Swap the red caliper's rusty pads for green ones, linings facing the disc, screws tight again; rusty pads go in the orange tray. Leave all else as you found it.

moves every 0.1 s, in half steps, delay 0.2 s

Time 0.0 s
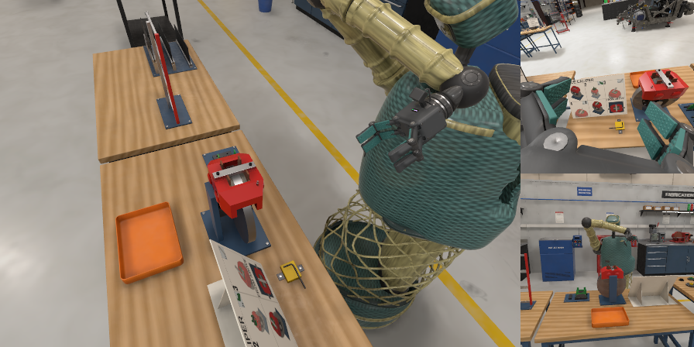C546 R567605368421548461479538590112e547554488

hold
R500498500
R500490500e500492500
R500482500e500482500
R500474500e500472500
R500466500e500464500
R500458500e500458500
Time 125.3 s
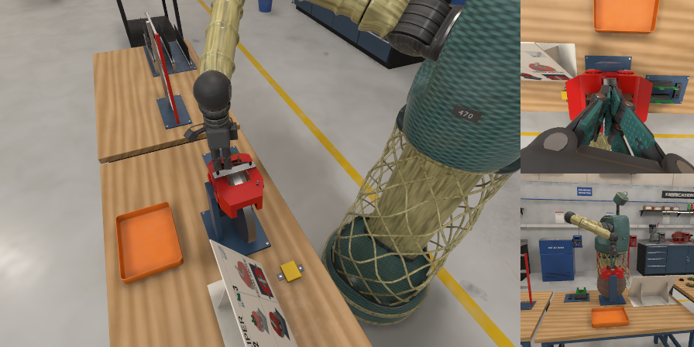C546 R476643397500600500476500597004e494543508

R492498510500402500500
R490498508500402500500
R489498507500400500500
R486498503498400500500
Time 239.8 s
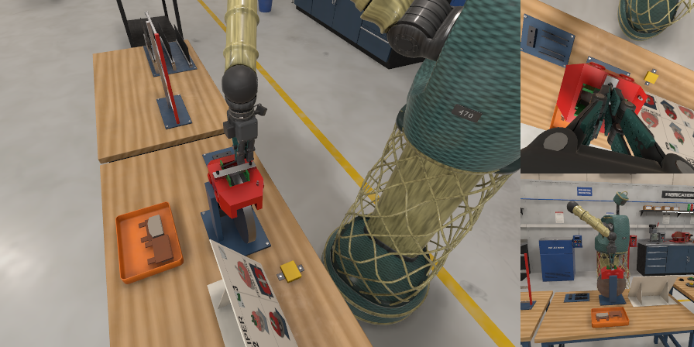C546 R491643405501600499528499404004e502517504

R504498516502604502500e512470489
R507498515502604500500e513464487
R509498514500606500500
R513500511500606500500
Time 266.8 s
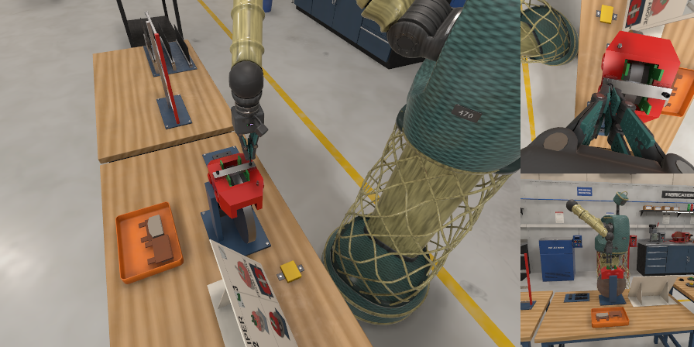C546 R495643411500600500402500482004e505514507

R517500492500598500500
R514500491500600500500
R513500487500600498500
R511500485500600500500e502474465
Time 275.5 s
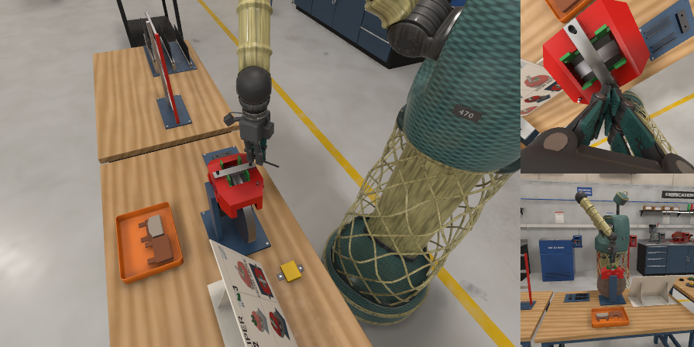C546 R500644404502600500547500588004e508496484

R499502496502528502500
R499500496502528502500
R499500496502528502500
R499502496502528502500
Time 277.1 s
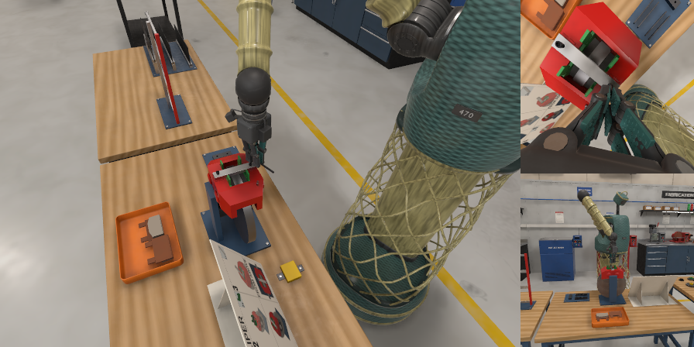C546 R499643403500600500567500575004e510492478

R504488507500454500500
R502494508500426500500
R498496509500404498500
R492498510500398498500
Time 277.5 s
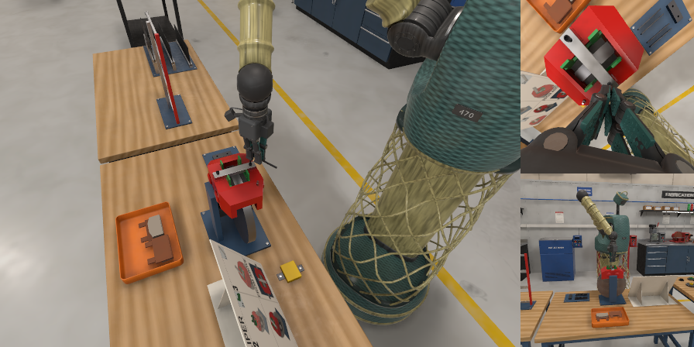C546 R500641404500600500546500589004e509495486

R486496511500398500500
R481496506498398500500
R476494503500400500500
R472496502500404500500
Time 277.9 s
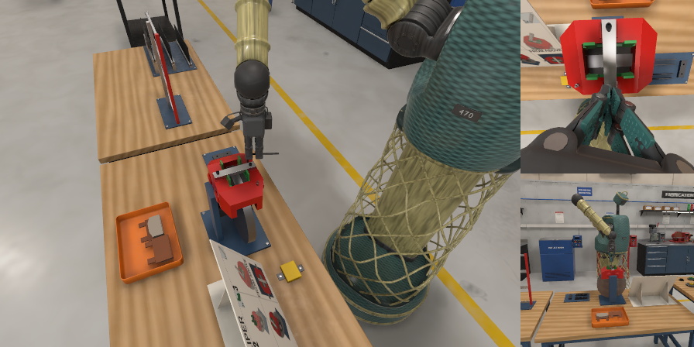C546 R498640406500600500483500598004e507502495

R467496499500402500500
R462496496500402500500
R459496493500402500500
R461496490500404500500
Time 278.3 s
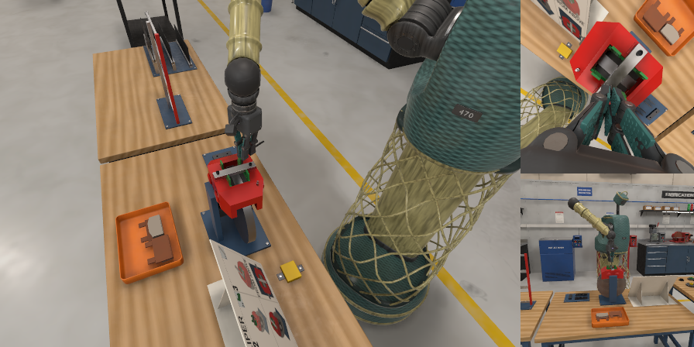C546 R492640407500600500421500562004e504511503

R460496486498402500500e486540511
R458496485498402500500e484546512
R459498483500404500500e482540500
R461500480500402500500e483526487
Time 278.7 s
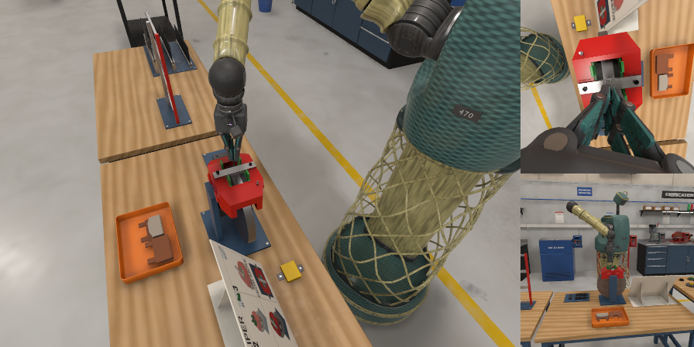C546 R482639404500600500401500486004e501521506

R464500475500402500500e485514481
R465500473498402500500e487514478
R470500474498402500500
R474500475498402500500
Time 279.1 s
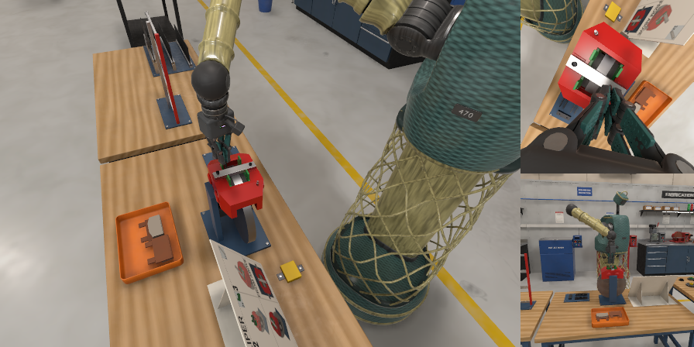C546 R474639401501600500428501430004e498525504

R478500474500400500500
R484500473500396500500
R490500472498394500500
R497500476498402500500e488524494
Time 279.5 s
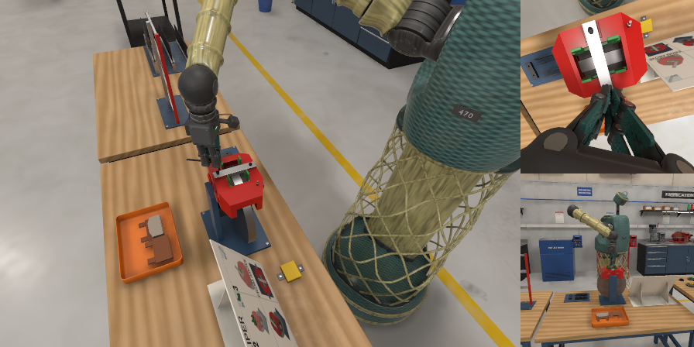C546 R467639394501600500503500400004e495529498

R503500485498416500500
R504500491500434500500
R505498493500450500500
R505498493500470500500
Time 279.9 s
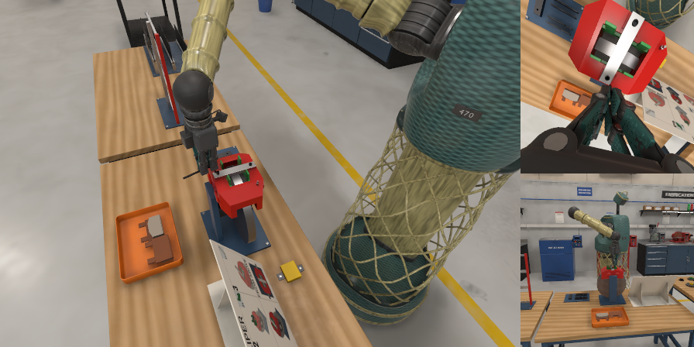C546 R467639390500600500560500420004e493532497

R503498497500488500500
hold
hold
hold
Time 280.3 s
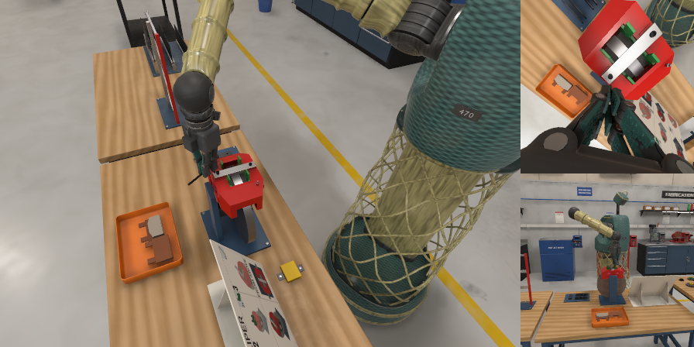C546 R467639389500600500578500438004e493533496

hold
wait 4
R503498497
hold
hold
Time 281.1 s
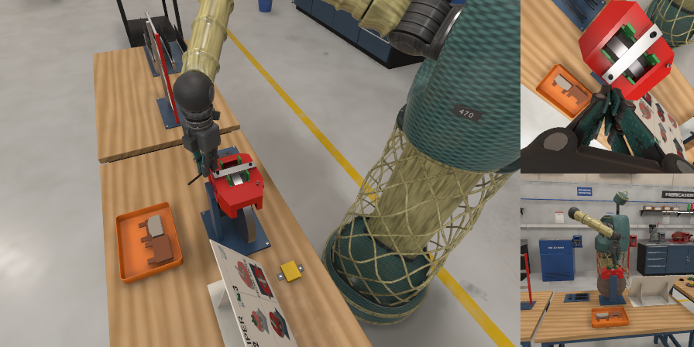C546 R467639389500600500578500438004e493533496

hold
hold
R504504507500494500500
R507508515498488500500
R509512514498490500500
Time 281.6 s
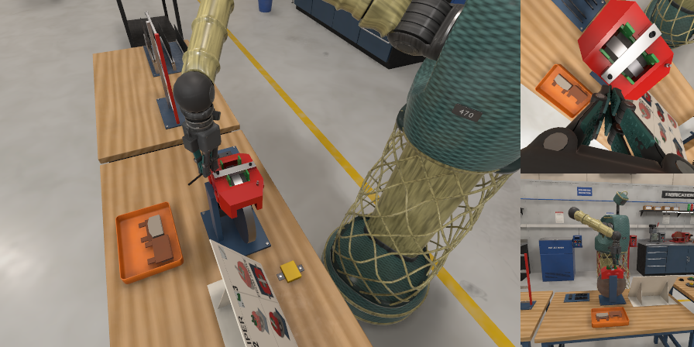C546 R467639389500600500578500438004e493533496

R507514511500494502500
R503510503
hold
hold
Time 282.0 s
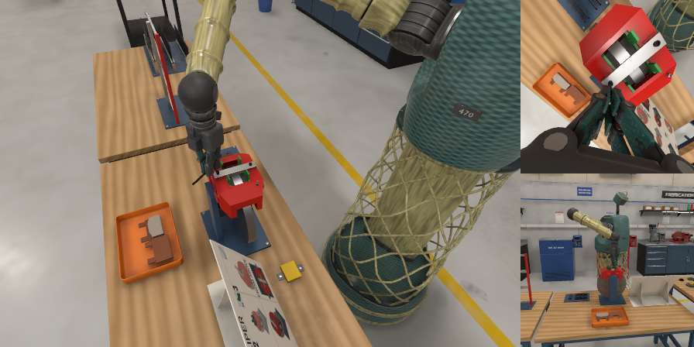C546 R468641392500600499582500443004e493535499

hold
R502502502
hold
R505504503
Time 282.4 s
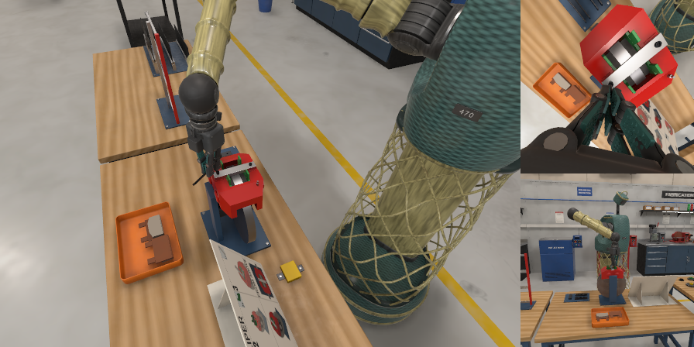C546 R469641392499600500582500443004e493534499

hold
R505504505
hold
R502500502
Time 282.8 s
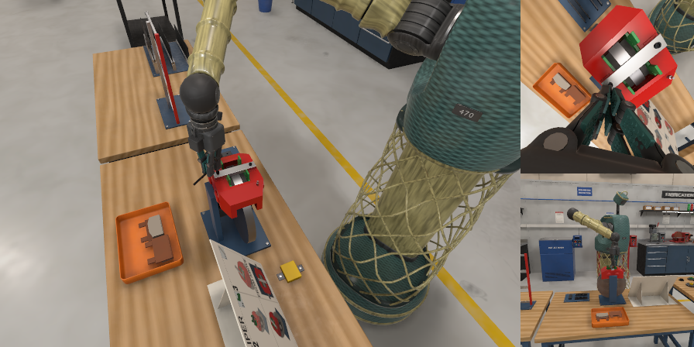C546 R469642392499600500582500443004e493535500

R502502500
hold
hold
hold
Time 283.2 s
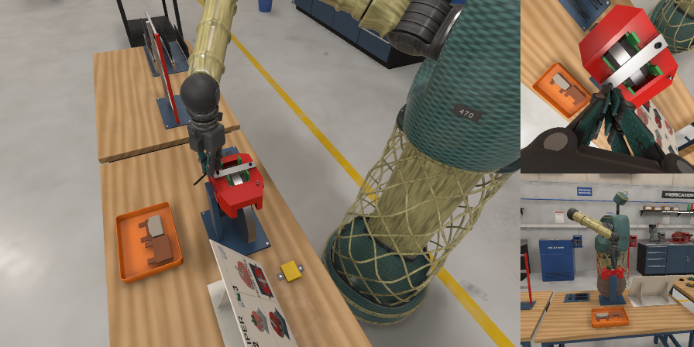C546 R469642392499600499582500443004e493535499

R495500505500544500500
R490500512500588500500
R491500516500604500500
R494500518502606500500
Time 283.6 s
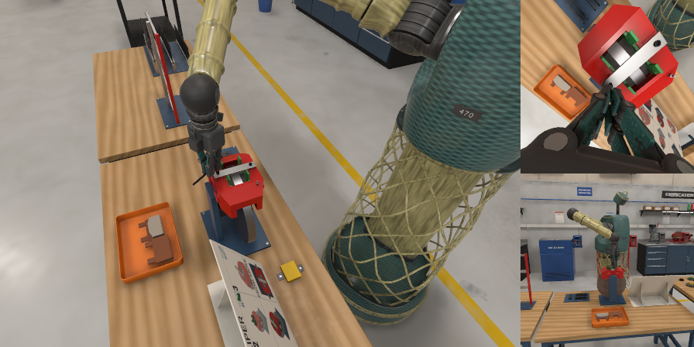C546 R468642393500600500575500434004e493535499

R498500517502606500500
R502500518502606502500
R506500517502604502500
R508500517502602500500
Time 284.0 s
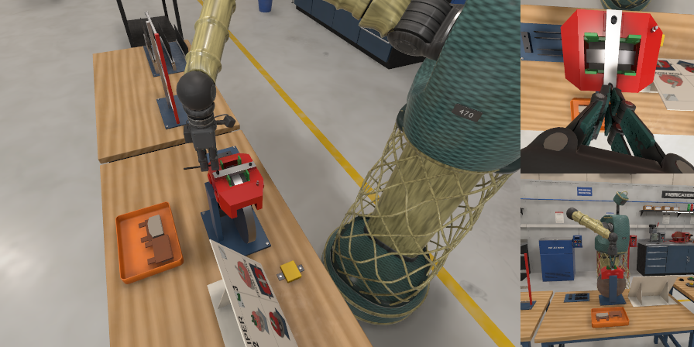C546 R467642397500600499496499400004e495533502

R509500514502602500500
R513500513502602500500
R515500511502602500500
R516500509502600500500
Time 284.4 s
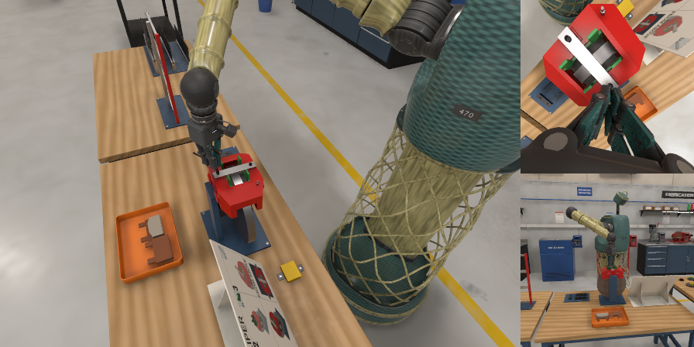C546 R468642400499600499428499431004e496530504

R517500504500600500500
R517500502500600500500
R518500498502602498500
R518500496502602498500
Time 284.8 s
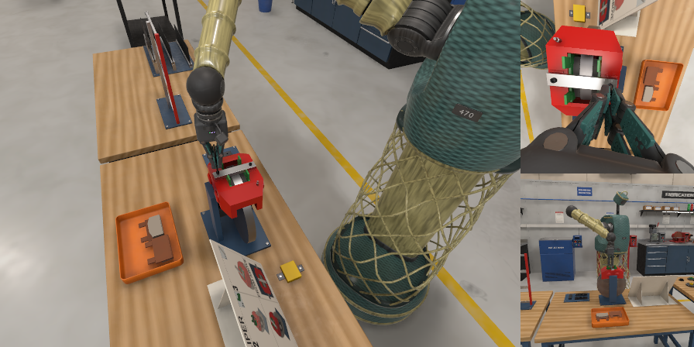C546 R471643401499600499401499489004e497528504

R515500493502602500500
R514500491502602500500
R511500487502602500500e502476471
R509500486500602500500e503472469
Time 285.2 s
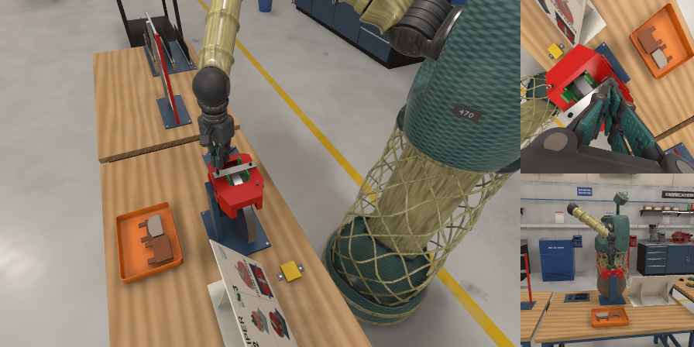C546 R475643400500600499426500567004e498521499

R505500485500602500500e504468462
R502500483500606500500
R498500484502608500500
R496500484500608500500
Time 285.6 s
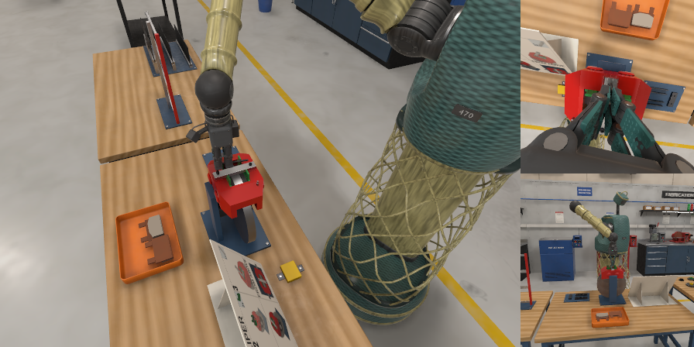C546 R477643397500600499492501600004e499515492

R493500485500608502500
R489500488502608502500
R485500489502608500500
R484500493502608502500
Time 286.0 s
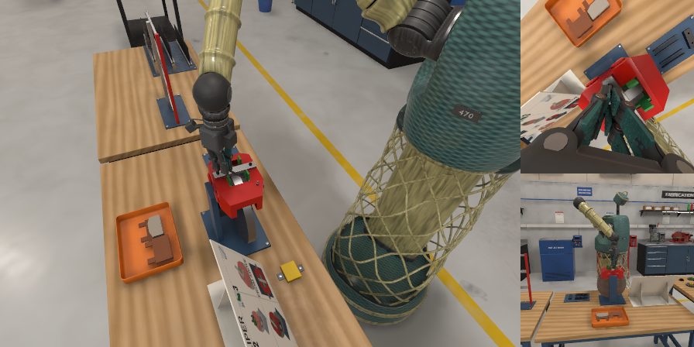C546 R476643394500600499558501582004e500509484

R487498495502592502500
R492492500502550502500
R500488502502498502500
R509488504500444502500
